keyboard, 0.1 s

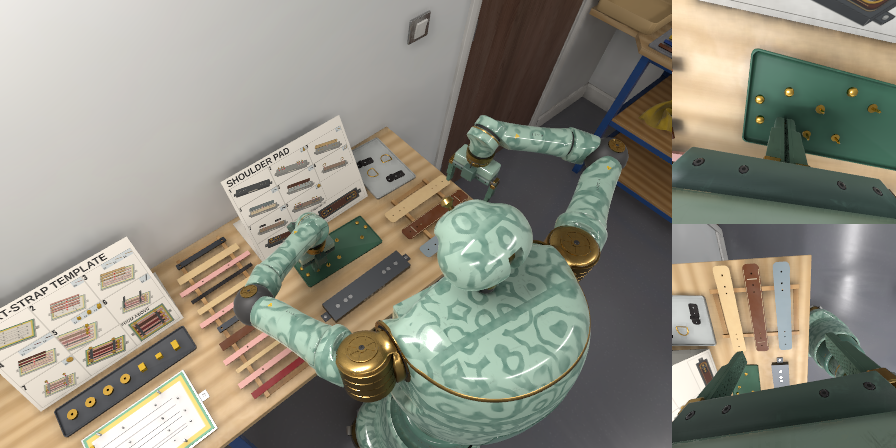R 341 1032 795, 0 100 0, 74 0 -67, 110. L -92 1254 673, 0 100 -1, 82 1 57, 2. Base. Camera 1277, -2 84 55, 100 3 0

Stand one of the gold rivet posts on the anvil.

L> x2
